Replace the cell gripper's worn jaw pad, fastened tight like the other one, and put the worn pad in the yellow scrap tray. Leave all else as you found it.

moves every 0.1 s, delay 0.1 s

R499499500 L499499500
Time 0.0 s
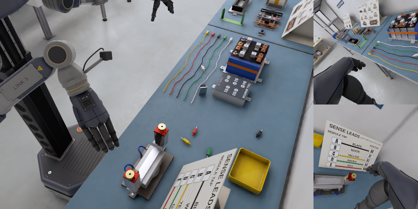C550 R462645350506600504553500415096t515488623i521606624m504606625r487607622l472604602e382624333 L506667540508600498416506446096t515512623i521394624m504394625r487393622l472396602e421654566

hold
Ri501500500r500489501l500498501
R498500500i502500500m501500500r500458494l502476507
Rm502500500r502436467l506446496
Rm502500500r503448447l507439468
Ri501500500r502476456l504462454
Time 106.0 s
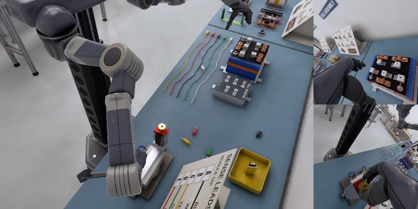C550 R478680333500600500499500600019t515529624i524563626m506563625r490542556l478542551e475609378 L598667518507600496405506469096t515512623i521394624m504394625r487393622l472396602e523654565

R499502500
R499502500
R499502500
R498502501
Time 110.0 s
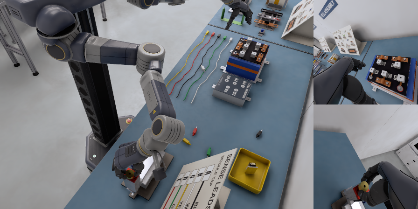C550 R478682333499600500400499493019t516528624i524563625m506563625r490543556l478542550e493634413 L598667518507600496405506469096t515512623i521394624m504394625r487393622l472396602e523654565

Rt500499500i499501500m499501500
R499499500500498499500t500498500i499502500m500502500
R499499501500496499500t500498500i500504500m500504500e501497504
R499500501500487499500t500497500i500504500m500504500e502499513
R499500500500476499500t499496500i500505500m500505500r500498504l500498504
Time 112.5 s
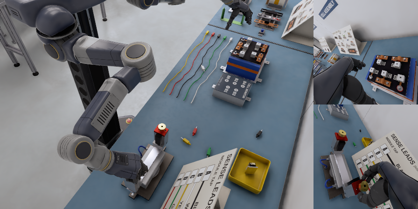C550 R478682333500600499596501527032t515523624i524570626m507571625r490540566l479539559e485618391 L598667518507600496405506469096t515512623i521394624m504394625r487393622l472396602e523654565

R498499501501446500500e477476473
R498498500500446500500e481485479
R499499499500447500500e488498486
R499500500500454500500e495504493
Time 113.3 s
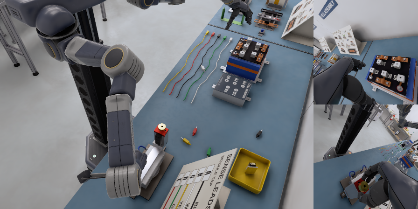C550 R478682333500600500500500600032t515523624i524570626m507571625r490540566l479539559e475610378 L598667518507600496405506469096t515512623i521394624m504394625r487393622l472396602e523654565

hold
Rt500503500i500496500m500497500
Rt500505500i500494500m500496500
R499500500500501500500i500494500m500496500
Rt500504500i500494500m500496500
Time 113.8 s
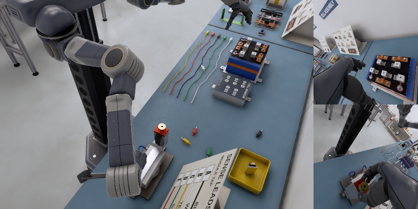C550 R478682333500600500500500600027t515526624i524567626m507569625r490540566l479539559e476610378 L598667518507600496405506469096t515512623i521394624m504394625r487393622l472396602e523654565

R498500500500501500500t500499500i500494500m500496501
Ri500499500m500496501
Rt500502500i499497499m499500500
R499500500500502500500t501512497i499494498m499497498r500500499l500500499
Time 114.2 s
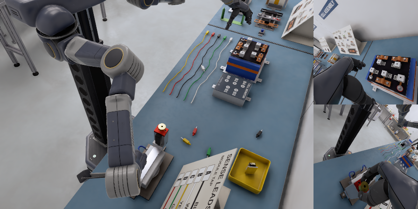C550 R477682333500600500501500600023t515526625i524563626m507565626r490540566l479539559e475610378 L598667518507600496405506469096t515512623i521394624m504394625r487393622l472396602e523654565

R499500500500509500500t501519495i498489497m499493496r500500497l500500497
R499500500500517500500t502521494i498488496m500491496
R499500500500531500500i498488496r500500497e495489499
R499500500500544499500i498488496m500491497r500500497l501501498
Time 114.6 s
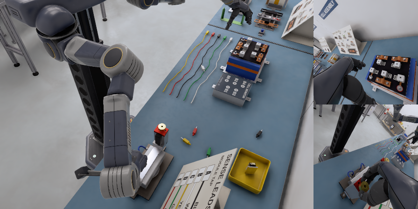C550 R477682333500600500515500599019t514528624i524562626m506564625r490540564l479540557e475610377 L598667517507600496405506469096t515512623i521394624m504394625r487393622l472396602e523654565

R499500500500549499500l501501498e498482505
R499500500500549500500t503521494i497488496r500500497l501501498
R499500500500549500500t503522492i497487495m500490496r500500497l500500498
R499500500500549500500l500500498
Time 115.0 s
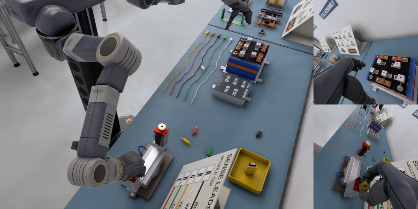C550 R478682333500600500577500564019t514529624i524562626m506564625r490540561l479541555e474602380 L598667518507600496405506469096t515512623i521394624m504394625r487393622l472396602e523654565

R498500500500549500500r500501497l500500498e518499527
R498500500499549500500l500501498
R498500500499549501500e522505539
R498499500500549500500
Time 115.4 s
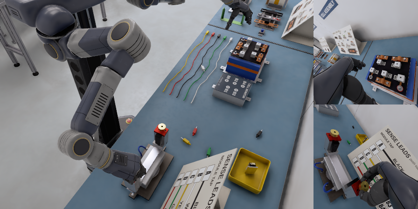C550 R478682333500600500600500493019t514529624i524562625m507564625r490541557l479541552e481599392 L598667518507600496405506469096t515512623i521394624m504394625r487393622l472396602e523654565

R498500500500550500500t504522493r500501499
R498500500500549500500e512498548
R497500500500545500500
R497500500500541501500e509513542
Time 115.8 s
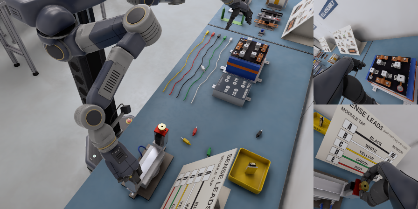C550 R478682333500600501567500426019t515529624i524562626m507564625r490542556l478541551e488599412 L598667518507600496405506469096t515512623i521394624m504394625r487393622l472396602e523654565

R498500500500537501500
R498500501500533501500e504513529
R498500500500530500500e506524525
R498500500500529500500
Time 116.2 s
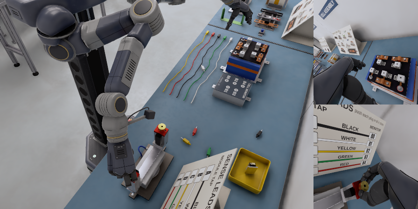C550 R478682333501600500515500401019t516529624i524563626m507564625r490542556l478541551e491604428 L598667518507600496405506469096t515512623i521394624m504394625r487393622l472396602e523654565

R498500500500530501500t502518495i498487496m499492497r499501499e506543518
R498499500500532501500t501515496i498488497m499494498e505559512
R498499500500534500500t501516495m499493497e501560503
R498500500501540499500t502519494i497487496m500492497e499548488
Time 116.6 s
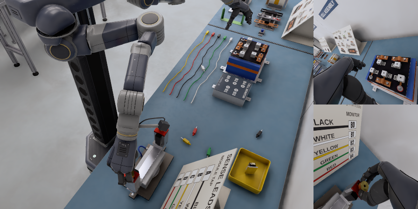C550 R478682333500600500469500405019t516529624i525563626m506564625r490543556l478542551e493623436 L598667518507600496405506469096t515512623i521394624m504394625r487393622l472396602e523653565

R498500500501547499500t503521493i497486495m500491496
R498500500500550499500t503522493i497485495m500490496e501508465
R498500501500549499500
R498500501501543499500e499491462
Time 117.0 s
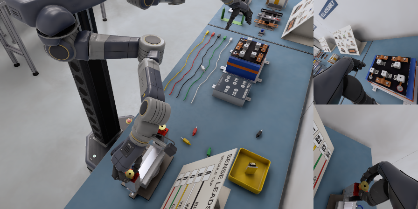C550 R478682333500600499416500445019t515529624i525562626m506564625r490543556l478542551e493637427 L598667518507600496405506469096t515512623i521394624m504394625r487393622l472396602e523654565

R498500501501534500500
R498500501501519500500e498493481
hold
R498499501
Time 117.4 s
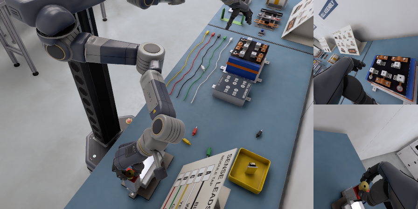C550 R478682333499600500400499493019t515528624i525562626m506563625r490543556l478542551e493634414 L598667517507600496405506469096t515512623i521394624m504394625r487393622l472396602e523654565

R498500501500500499500m500492497
hold
Rt502518495i497489496m500494498
Rt500506499i499496499m500498499
R498500501500499499500t500499500i500501500m500501500
